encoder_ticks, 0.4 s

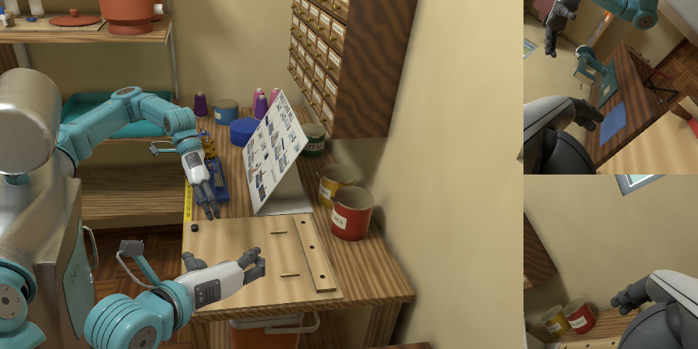R joints 43 35 17 138 75 -91 81, 443 -198 1148, 17 90 -40, 98 -18 2, 96, tips 15 -12 123, 21 106 124, 4 106 125. L joints 106 61 -83 126 101 -50 -19, 441 121 1021, 22 -13 -97, -16 97 -17, 96, tips 15 27 115, 21 -120 115, 4 -120 117. Torso joints 237. Base. Camera 393 -677 1616, 20 82 -54, 98 -22 3
2538,2448,2237,3622,2904,1018,2965,96,15,-12,123,21,106,124,4,106,125,3251,2742,1104,3483,3199,1479,1836,96,15,27,115,21,-120,115,4,-120,117,237,0,0,2048

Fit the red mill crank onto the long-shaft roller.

2539,2448,2237,3622,2904,1017,2966,96,15,-12,123,21,106,124,4,106,125,3136,2647,1094,3456,3291,1530,1714,96,15,27,115,21,-119,116,4,-120,117,237,0,0,2048
